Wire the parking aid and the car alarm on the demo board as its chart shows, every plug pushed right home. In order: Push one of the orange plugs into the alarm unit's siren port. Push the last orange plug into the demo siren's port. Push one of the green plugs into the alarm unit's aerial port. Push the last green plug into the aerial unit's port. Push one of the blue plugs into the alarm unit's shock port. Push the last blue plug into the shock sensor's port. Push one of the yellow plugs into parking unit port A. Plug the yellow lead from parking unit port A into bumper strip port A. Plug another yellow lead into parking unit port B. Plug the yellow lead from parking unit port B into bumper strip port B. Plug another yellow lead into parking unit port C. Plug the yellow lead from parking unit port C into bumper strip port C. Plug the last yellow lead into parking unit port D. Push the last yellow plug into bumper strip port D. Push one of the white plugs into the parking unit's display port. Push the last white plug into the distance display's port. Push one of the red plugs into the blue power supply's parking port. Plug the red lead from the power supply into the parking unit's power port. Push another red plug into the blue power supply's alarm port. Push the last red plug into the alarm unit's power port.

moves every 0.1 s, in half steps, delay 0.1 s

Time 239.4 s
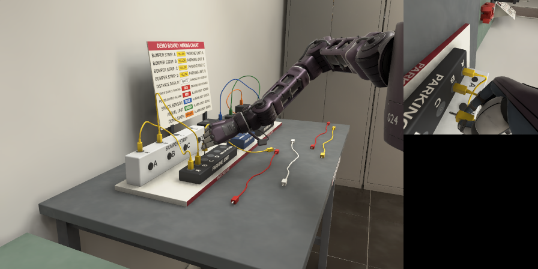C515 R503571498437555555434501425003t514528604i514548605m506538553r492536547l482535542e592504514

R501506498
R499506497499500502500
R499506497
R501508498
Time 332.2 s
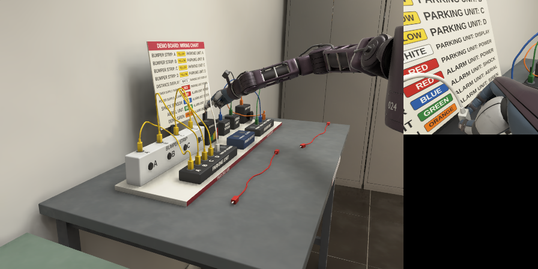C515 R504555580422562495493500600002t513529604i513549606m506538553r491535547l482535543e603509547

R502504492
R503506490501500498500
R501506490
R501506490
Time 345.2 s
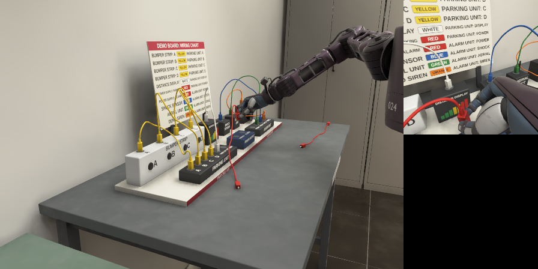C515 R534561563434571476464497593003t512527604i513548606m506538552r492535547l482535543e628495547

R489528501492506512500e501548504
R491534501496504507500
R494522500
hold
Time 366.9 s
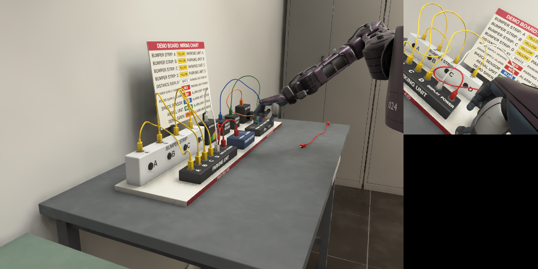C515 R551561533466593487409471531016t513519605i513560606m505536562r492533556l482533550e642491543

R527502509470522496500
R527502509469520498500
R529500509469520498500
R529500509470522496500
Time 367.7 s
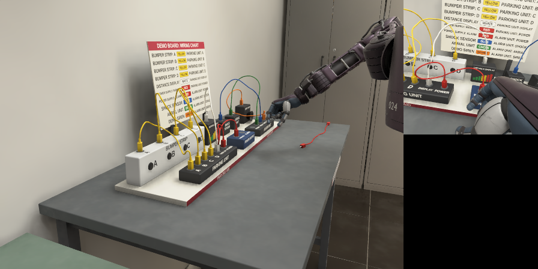C515 R562562537461582458424496565016t513519605i513560606m505536562r492533556l482533550e652488538

R504500499
hold
hold
hold
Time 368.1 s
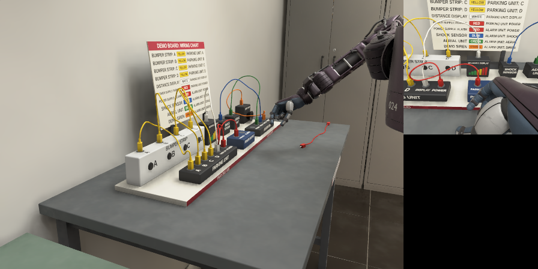C515 R564562537458579454428502570016t513519605i513560606m505536562r492533556l482533550e653488537

B494498500
B483494500
B470489500
B460485500
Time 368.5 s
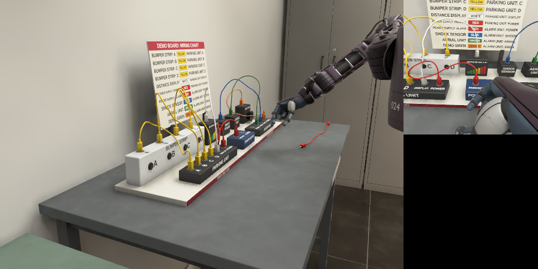C515 R568562539459579455428503569016t513519605i513560606m505536562r492533556l482533550e656488538

B451482500
B445480500
B442479500
B442479500
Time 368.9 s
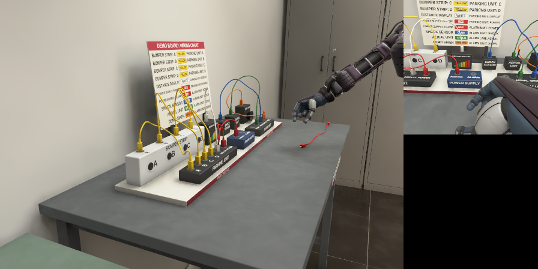C515 R590562549459579454428502569016t513519605i513560606m505536562r492533556l482533550e676488547

B443479500
B449481500
B457484500
B466488500
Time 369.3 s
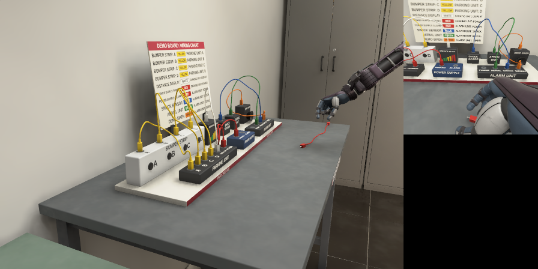C515 R612562559458579454428502569016t513519605i513560606m505536562r492533556l482533550e700488558

B478492500
B490496500
hold
hold
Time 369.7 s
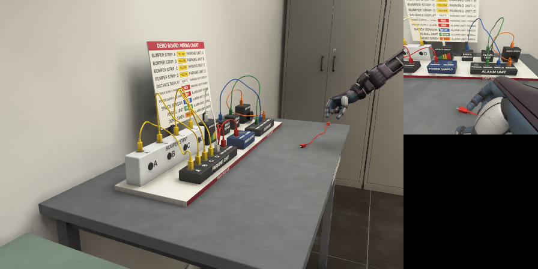C515 R622562563458579454428502569016t513519605i513560606m505536562r492533556l482533550e710488563

hold
hold
hold
hold
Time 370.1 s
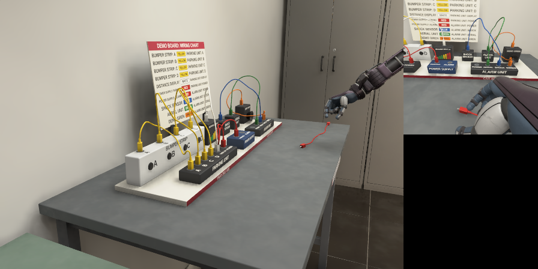C515 R621562563458579454428502569016t513519605i513560606m505536562r492533556l482533550e710488563

hold
R471512512
R443524526
R422540538
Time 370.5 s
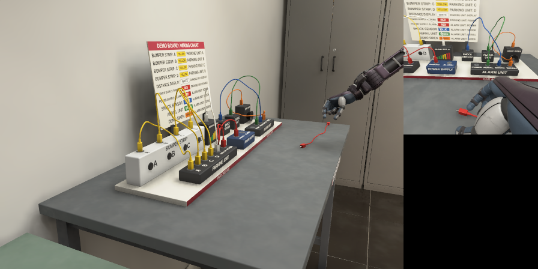C515 R618563565458579454428502569016t513519605i513560606m505536562r492533556l482533550e708488564

R420552539
R440564529
R468570515
R487564506
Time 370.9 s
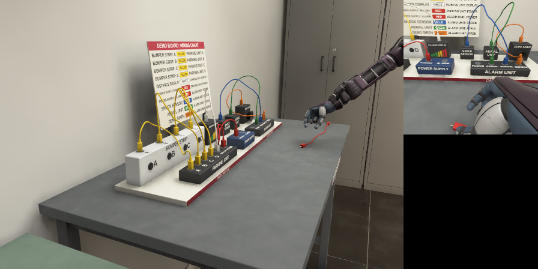C515 R604575572459578454428503569016t513519605i513560606m505536562r492533556l482533550e694498571

R496550501
R498528499
hold
hold
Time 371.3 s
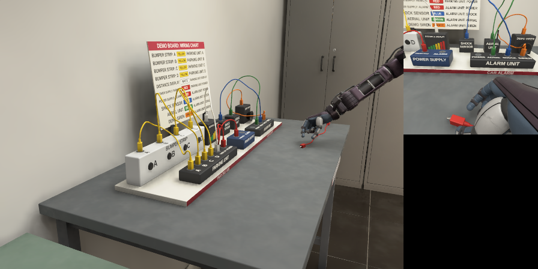C515 R603584573458579454428502569016t513519605i513560606m505536562r492533556l482533550e691509572

hold
R487508494
R474518489500498500500
R472528489
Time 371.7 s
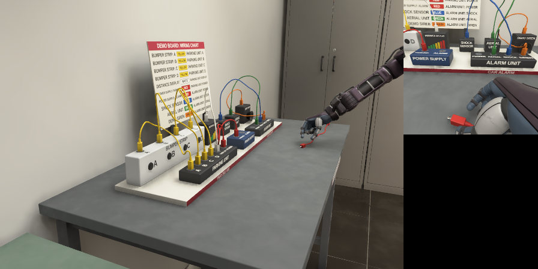C515 R602585572459579454428502569016t513519605i513560606m505536562r492533556l482533550e691510572

R480532491501498498500
R489528494
R497520497
hold
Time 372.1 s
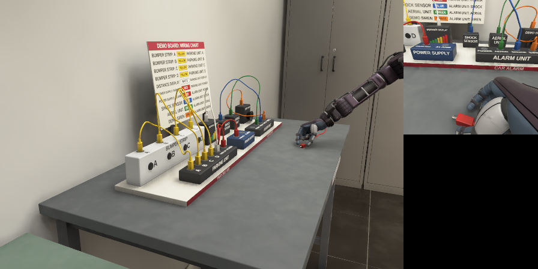C515 R598591571460579454427503568016t513519605i513560606m505536562r492533556l482533550e686515572

R501502498
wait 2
Rt500505500i500494500
hold
Rt500505500i500494500
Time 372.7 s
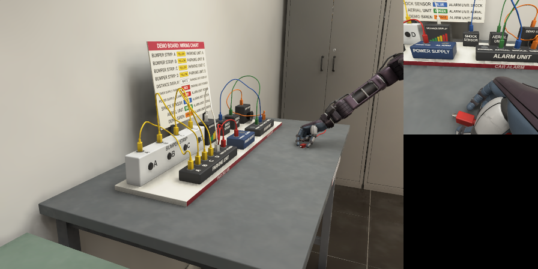C515 R598592571460579454427503568014t513520605i513558606m505536562r492533556l482533550e686516572

Rt500504500i500494500
Rt500504500i500494500
Rt500504500i501493500
Rt500505500i501493500
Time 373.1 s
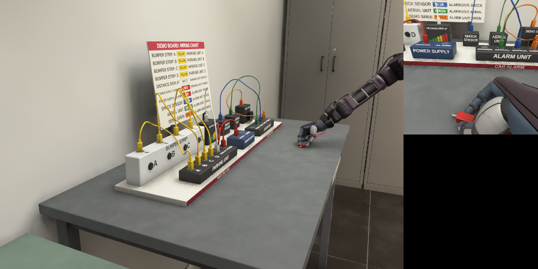C515 R598592571460579454427503568005t513526605i513551606m505536562r492533556l482533550e686516572

Rt500504499i501494498r500500499
Rt500509497i501491496m500500498r500500498l500500498
Rt501506498i501494497m500500497r500500497
Ri501495498l500500498
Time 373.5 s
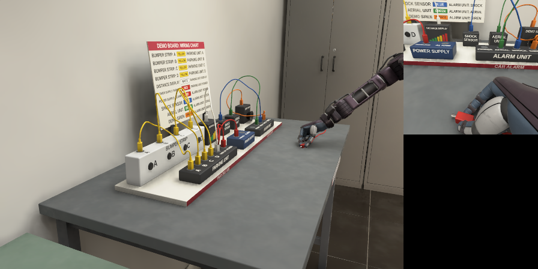C515 R598592571460579454427503568003t513527605i513548606m505536562r492533555l482533550e686516572

Rm500500497r500500498l500500498
Rr500500498
hold
Rt500505498m500500498r500501499l500501498
R498496499t500507498i501493498r500501499
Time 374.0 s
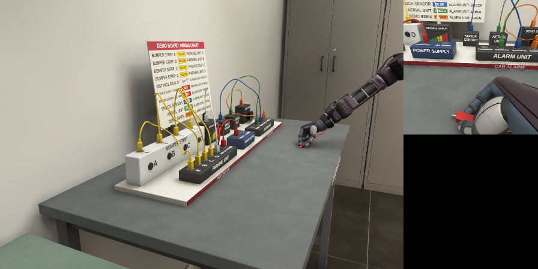C515 R598592571460579454427503568003t513527605i514549606m505536558r492533552l482533547e686516572

R498478499t501510497i502490496m500500498r500501498
R499458497504498499500t501511497i501489496m500500498l500501498
R499446496516492497500i501489496m500500498r500500498
R496442494527486494500t501512496m500500498r500501498
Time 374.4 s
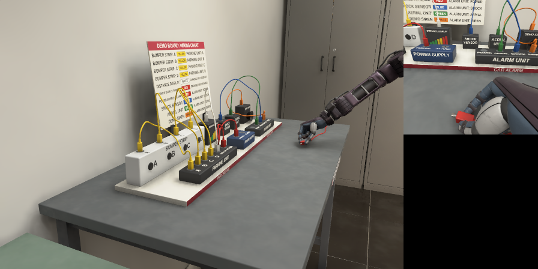C515 R598589571460579454427503568003t513527604i514548605m505537556r492534550l482534545e686512572

R490444492534482492500t502514495i503487495m500501498l500500499
R483444494534480492500t502516495i503484494
R474450496533482494500t502513496i502486495r500501499
R465456497533482494500t501510497i500488496
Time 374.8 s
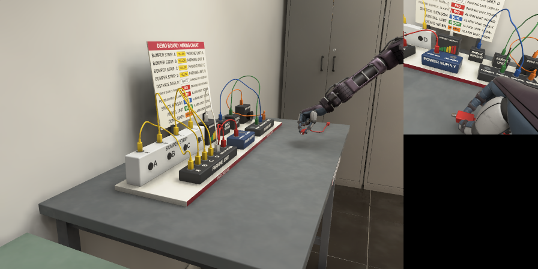C515 R597576571469590469419492558002t513528604i515548606m506538553r492535548l482535543e684500573

R457464496533482494500
R451470496534482492500
R446474497536482493500
R448478498533482494500
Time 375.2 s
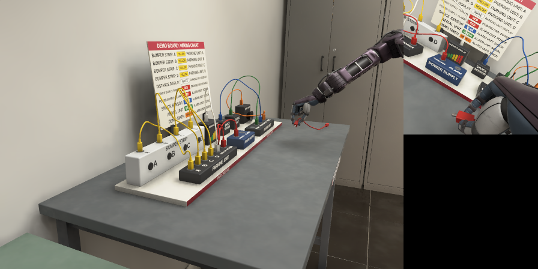C515 R589569571476596488412484544003t513528604i513548606m506538553r492536547l482535543e678496573

R448482498533482494500
R446486497535482495500
R444488497535482495500t502512496i502487495
R446488499533482494500t502514495i503485494
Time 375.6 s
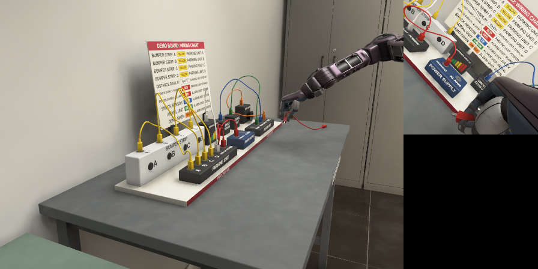C515 R578565572481598509406479528003t513528604i513548606m506538553r492536547l482535543e669501574

R446488497533484494500t502516494i503483492
R446488497535482495500t502519493i503481491
R446488497536482493500t502521491i504479490
R446488497536482493500t503523490i504477489
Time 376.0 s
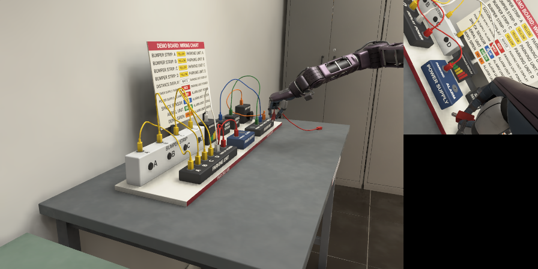C515 R568563572483595528403479513002t513528604i513548605m506538553r492536547l482535543e660508573

R446488497535482495500
R446490499535482495500
R448492500533484494500t503522491
R448494498533482494500
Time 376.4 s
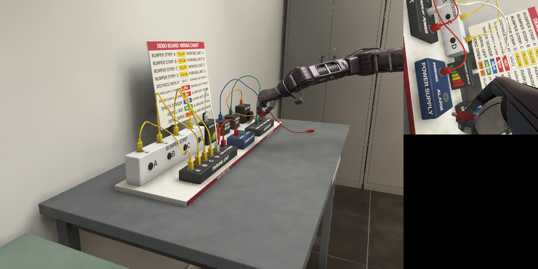C515 R555561573482584551402484493001t513529604i513548606m506538553r492536547l482535543e650514570

R448498498535482495500
R448504498535482495500
R456518498533482494500
R465530497533482494500
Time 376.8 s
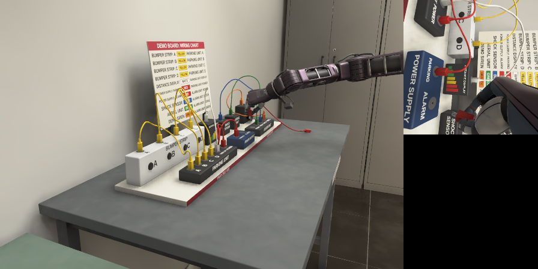C515 R545560574479573565403490479002t514529604i513548606m506538553r492536547l482535543e641519565

R478540497525488495500
R486540498513494498500
R494526498t501515495i503483493
Rt500509497i502489496m500500499
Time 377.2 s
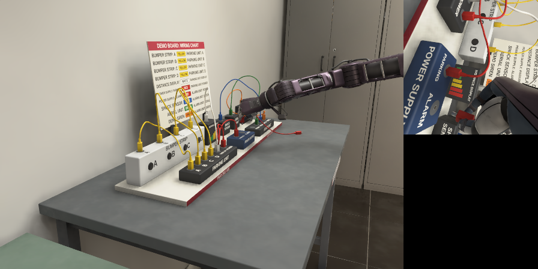C515 R538567574474559576405500468002t514529604i513548606m506538553r492536547l482535543e635524561

hold
hold
Rt501511497
hold
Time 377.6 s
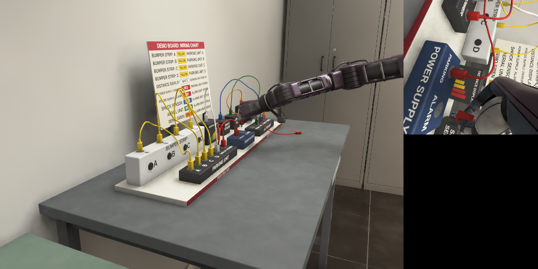C515 R538569574474559576405500468003t514528604i514548606m506538552r492536547l482535543e635525560

hold
R503496499
hold
hold
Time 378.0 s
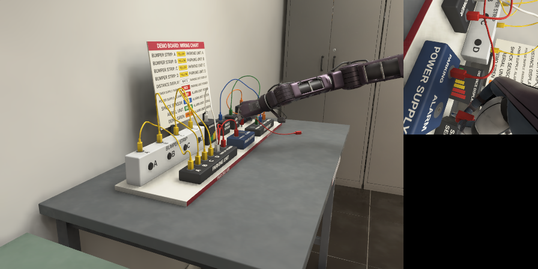C515 R538568574474559576405500468003t514528604i514548606m506538552r492536547l482535543e635525561

hold
hold
hold
hold
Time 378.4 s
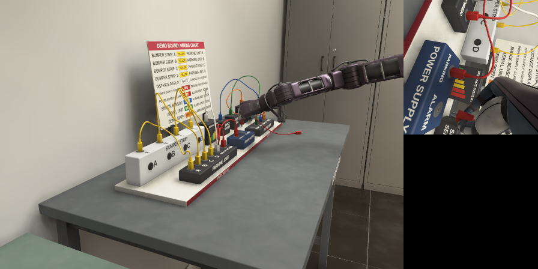C515 R538568574474559576405500468003t514528604i514548606m506538552r492536547l482535543e635525561

hold
hold
hold
R503500499
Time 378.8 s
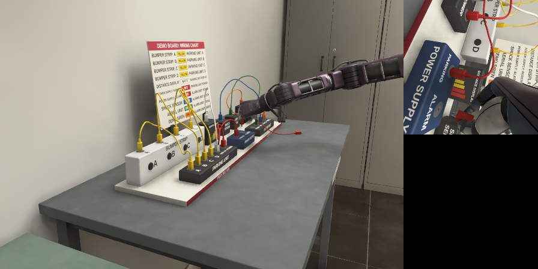C515 R538568574474559576405500468003t514528604i514548606m506538552r492536547l482535543e635525561

R503502497502500501500
R503506497
R501506496502500501500
R503506497501500503500
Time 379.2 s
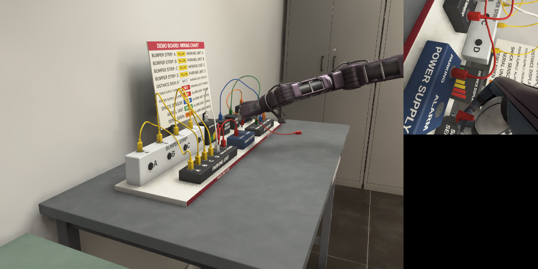C515 R538569574474559577405500468003t514528604i514548606m506538552r492536547l482535543e635525561

R503508497503500503500
R505508497
R503508497
R503508499
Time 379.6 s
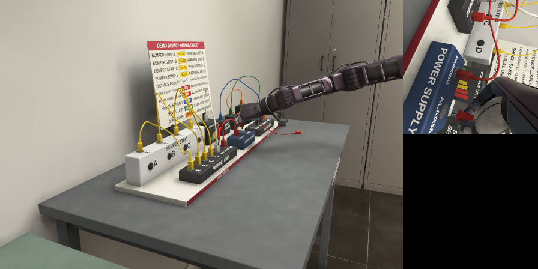C515 R539571574473557578405499468003t514528604i514548606m506538552r492536547l482535543e635526560

R501510498
R501510498
R503510499
R503508499
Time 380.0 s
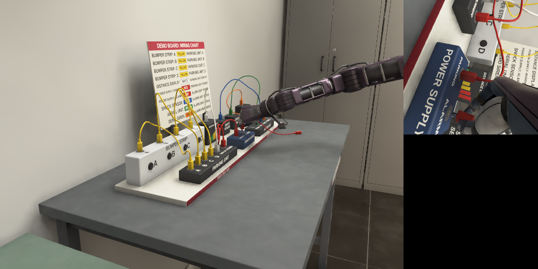C515 R539573574473557578405499468003t514528604i514548606m506538552r492536547l482535543e635527560

R501506496
R501506496
hold
Rt501513496i502486495
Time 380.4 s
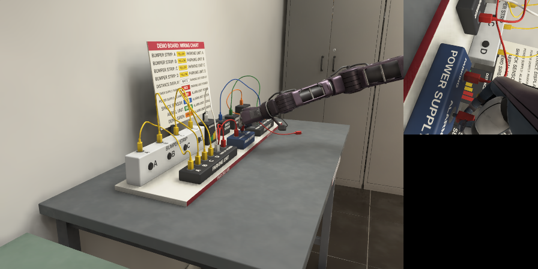C515 R539575574473557578405499468003t513528604i514548606m506538552r492536547l482535543e635528559

Rt502516495i503484494
Rt502518493i503482492
Rt502519492i503479490
Rt503520491i501476488
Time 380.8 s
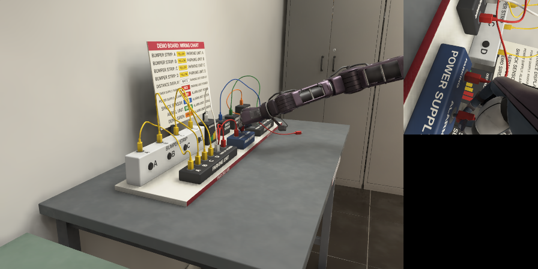C515 R539575574473557578405499468001t513529604i517549606m506538552r492536547l482535543e635528559

Rt504521491i500475487
hold
Ri504477489
Rt503515495i503484494
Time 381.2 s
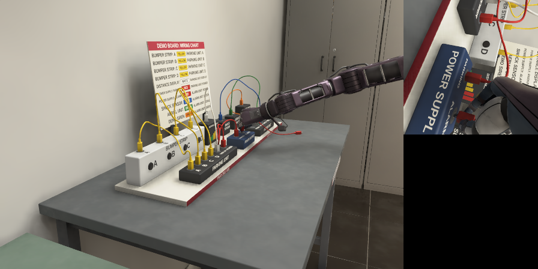C515 R539575574473557578405499468002t513528604i513548606m506538552r492536547l482535543e635528559

Rt503511497i502488496
R502500501t503516494i503482492m500500501
R504500501t504521491i504478489
R504502501t503515494i503484493
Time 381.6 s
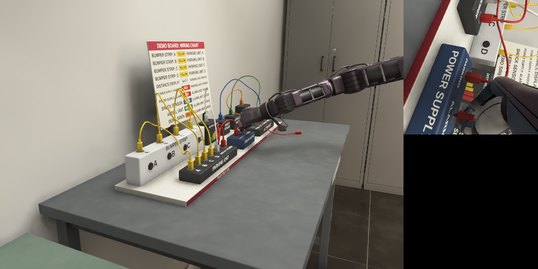C515 R539575574473557578405499468002t513528604i513548606m506538552r492536547l482535543e635528559

R504504501t503518493i504482492
R506508502t503521492i505478490
R506510502t503524490i505475488
R506512502t503527488i506472485
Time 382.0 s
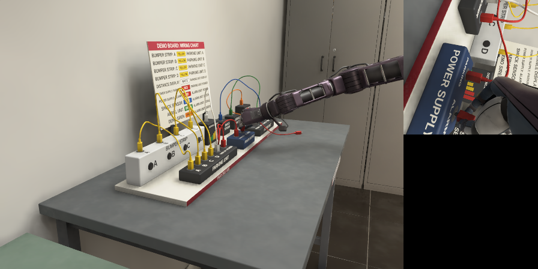C515 R539575574473557578405499468002t514529604i513548605m506538553r492536547l482535543e635528560

R503514503t504528486i507469482
R503516503t505529485i508467480
R504518501
R504520501
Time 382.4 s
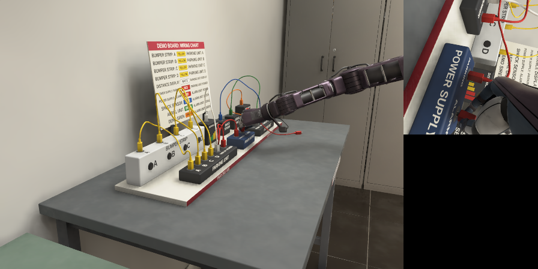C515 R539576574472556578405498468001t513530604i513549606m506538553r492536547l482535543e636529559

R503520503
hold
hold
R500504500t505524489i506471485
